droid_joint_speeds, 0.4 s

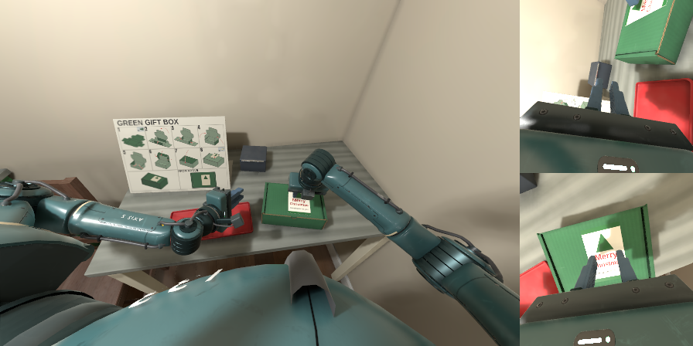R joints 48 17 -59 95 36 -94 53, 501 -48 886, 30 4 -95, 9 -100 -1, 36. L joints 52 59 -101 132 -30 -61 17, 429 153 927, 90 -26 -35, -38 -5 -93, 14. Torso joints 435. Base. Head 12 45. Camera 109 17 1365, 69 15 -71, 21 -98 0

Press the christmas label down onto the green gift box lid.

[-0.15, 0.07, -0.06, 0.15, -0.09, 0.04, 0.08, 0.68, 0.00, 0.00, 0.00, 0.00, 0.00, 0.00, 0.00, 0.87, 0.000, 0.000, 0.000, 0.000, 0.00, 0.00]
